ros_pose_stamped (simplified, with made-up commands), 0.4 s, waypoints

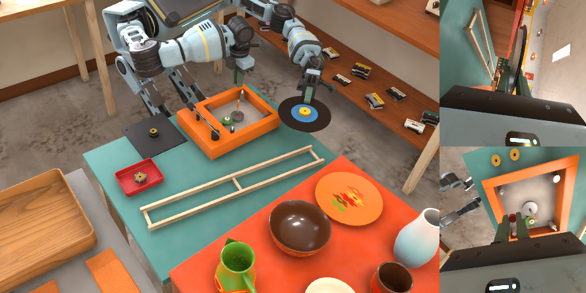R 522 -150 138, 0 1 -100, 97 -24 0, 15. L 764 -73 132, 43 -90 -1, 1 0 100, 13. Camera 1231 -1097 1030, -44 54 -72, 75 66 3
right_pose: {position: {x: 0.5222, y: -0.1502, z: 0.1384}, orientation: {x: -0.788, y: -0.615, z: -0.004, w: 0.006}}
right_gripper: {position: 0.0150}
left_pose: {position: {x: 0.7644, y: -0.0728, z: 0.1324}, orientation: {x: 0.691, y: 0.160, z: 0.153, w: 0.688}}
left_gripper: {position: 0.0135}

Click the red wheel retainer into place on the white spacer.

right_pose: {position: {x: 0.5480, y: -0.2279, z: 0.1093}, orientation: {x: -0.788, y: -0.615, z: -0.004, w: 0.001}}
right_gripper: {position: 0.0000}
left_pose: {position: {x: 0.7641, y: -0.0731, z: 0.1337}, orientation: {x: 0.687, y: 0.159, z: 0.154, w: 0.692}}
left_gripper: {position: 0.0000}
